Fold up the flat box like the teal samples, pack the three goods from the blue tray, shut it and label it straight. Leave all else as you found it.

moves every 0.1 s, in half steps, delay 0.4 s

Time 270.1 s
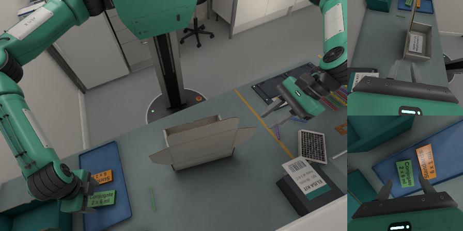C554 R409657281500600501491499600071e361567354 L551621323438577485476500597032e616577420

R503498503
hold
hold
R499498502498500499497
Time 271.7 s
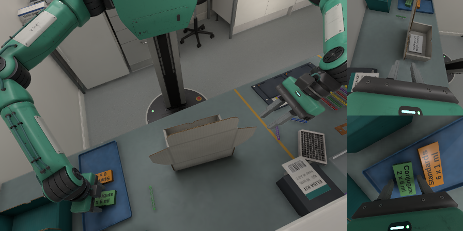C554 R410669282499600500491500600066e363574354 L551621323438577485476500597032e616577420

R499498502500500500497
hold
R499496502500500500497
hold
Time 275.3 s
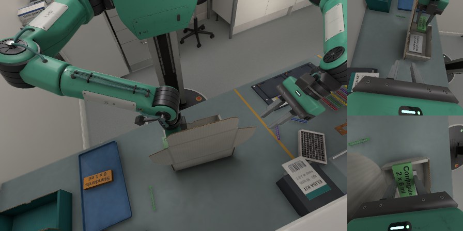C554 R487647326499600500479500598047e400561343 L551621323438577485476500597032e616577420

R513562505500498500500
R502540501
R495528502
R496514500
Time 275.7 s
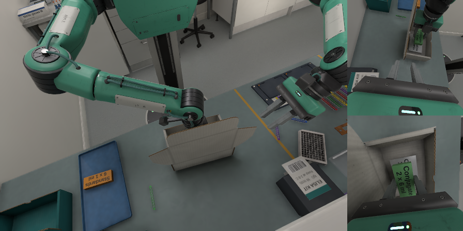C554 R499657329500600500478500597047e411567343 L551621323438577485476500597032e616577420

hold
R497498501500500500512
hold
hold
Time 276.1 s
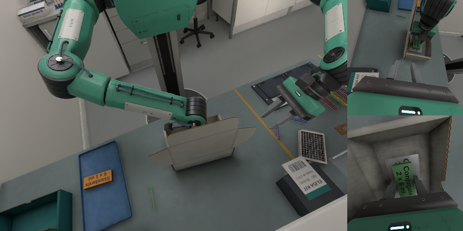C554 R500666329500600500477500597047e415573343 L551621323438577485476500597032e616576420

hold
hold
hold
hold
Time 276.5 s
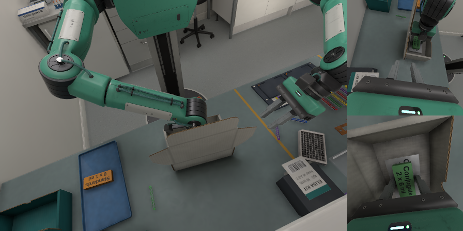C554 R500666329500600500477500597059e415573343 L551621323438577485476500597032e616576420

hold
R496500500
R494500500
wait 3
R499474504
R495448502
R484424498e478456496
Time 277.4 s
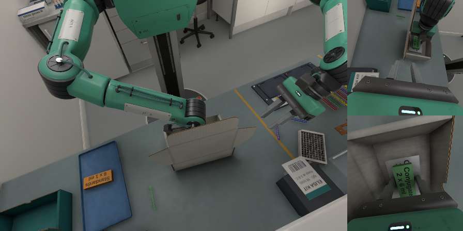C554 R500666329500600500477500597059e415573343 L551621323438577485476500597032e616576420

R465418495e463448496
R439434486e438460499
R415458481500498500500e421472503
R399480479e411482508
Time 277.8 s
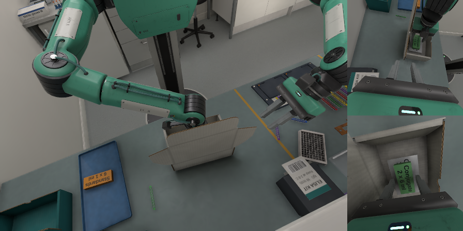C554 R499657329500600500477500597059e412568343 L551621323438577485476500597032e616577420

R390492478e407490512
R390498478e410498516
R390498478e408498521
R390500478500498500500e415498524
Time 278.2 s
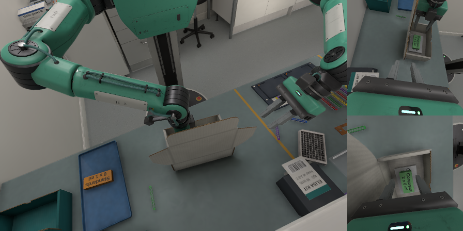C554 R486648326500600500476500597059e401562343 L551621323438577485476500597032e616577420

R389500477500498500503e415500529
R392498474e421500531
R393498471e429498532
R395502467
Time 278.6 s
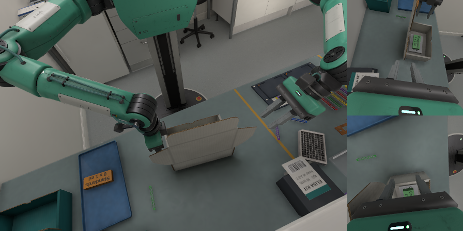C554 R460647320500600500476500597059e377559348 L551621323438577485476500597032e616577420

R394502462
R395502460
R397506461500498500500e454502529
R397512461
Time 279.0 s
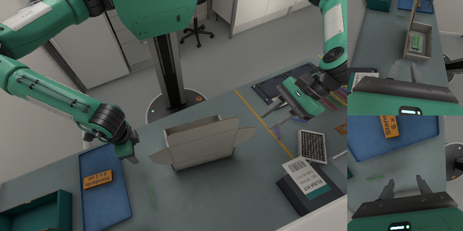C554 R438648314500600500475500597062e360559355 L551621323438577485476500597032e616578420

R400520460
R408540466499500502500
R426548470
R457536485
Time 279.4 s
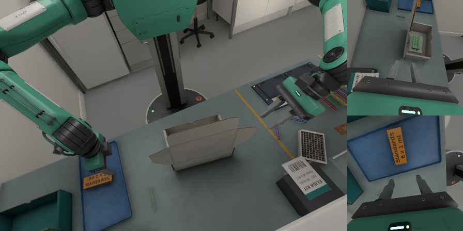C554 R417649305501600500474500597062e349560362 L551621323438577485476500597032e616577420

hold
hold
R501496503
hold
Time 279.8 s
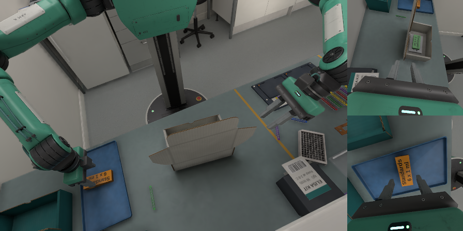C554 R401658299500600500474500597062e345565365 L551621323438577485476500597032e616577420

hold
R502498501
R504498501
hold
hold
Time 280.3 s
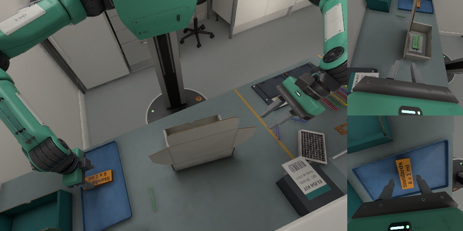C554 R401658299500600500474500597062e345565365 L551621323438577485476500597032e616577420

hold
R500518504e509506493
R500536506e516514487
R498540506e515512489
R499528504e512512492
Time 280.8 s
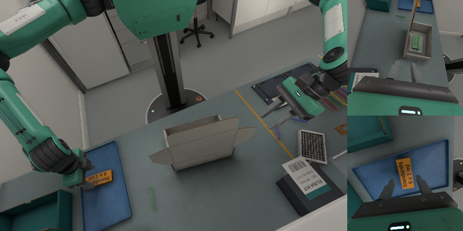C554 R402658299500600500474500597062e345565365 L551621323438577485476500597032e616577420

R499522502
R501524503
R499518502
R499512502499498502497
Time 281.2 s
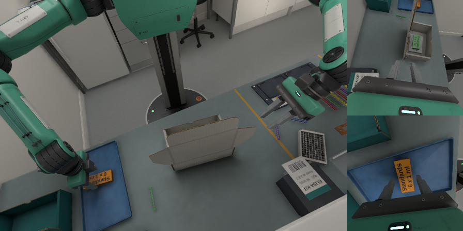C554 R401664299500600500474500597062e347567364 L551621323438577485476500597032e616577420

R499506502
R501502503500500500497
hold
R501498503500500500497
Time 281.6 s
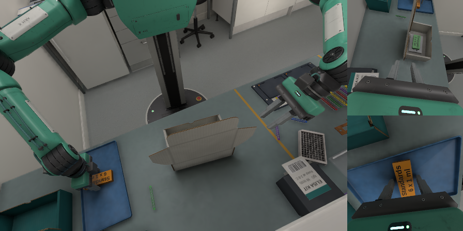C554 R401669299500600500474500597060e348569363 L551621323438577485476500597032e616577420

hold
R499498502500500500497
hold
R499498502498500499497
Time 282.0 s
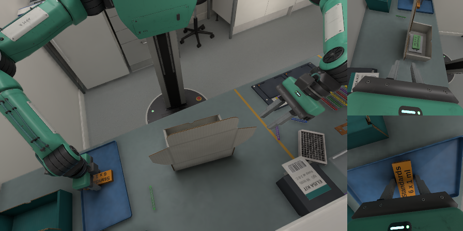C554 R401670299500600500474500596053e348569363 L551621323438577485476500597032e616577420

hold
R501498503500500500497
hold
R501496503500500500497
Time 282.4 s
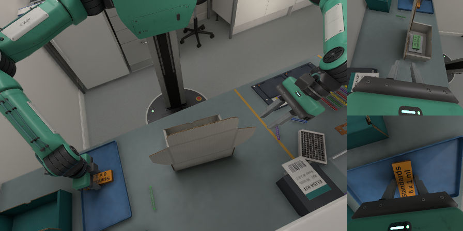C554 R401670299500600500474500596047e348570363 L551621323438577485476500597032e616577420

R499484502
R499470502
R499456502
R503444503
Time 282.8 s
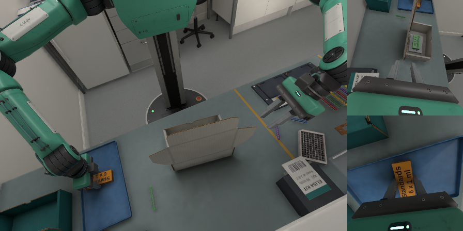C554 R402670299500600500474500596044e348570363 L551621323438577485476500597032e616577420

R520426510
R540418518e503464497 Le497502492
R563428525500502500500e515464489
R580448532
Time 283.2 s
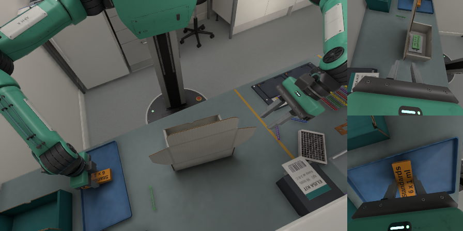C554 R401663299500600500474500596043e346566364 L551621323438577485476500597032e616577420

R594474540
R600492542
R605498544e561498460
R605498544e562494462
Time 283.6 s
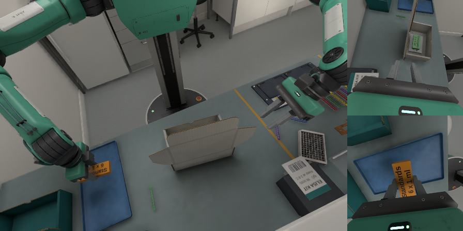C554 R411649303500600499474501597043e348560363 L551621323438577485476500597032e616577420

R604498541500502500500e569498461
R605498540e573504462
R607494534e579504463
R606498531e585506465 Le496508494
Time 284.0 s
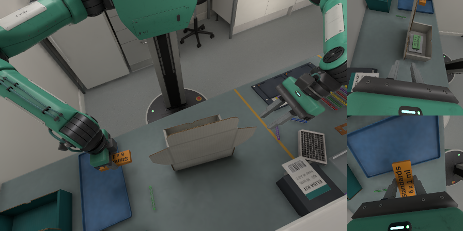C554 R432647311499600500474500597043e358559356 L551621323438577485476500597032e616577420

R607496528501502498500e592504468
R607496528e590506473
R608492526e598506476
R608498526e598512481
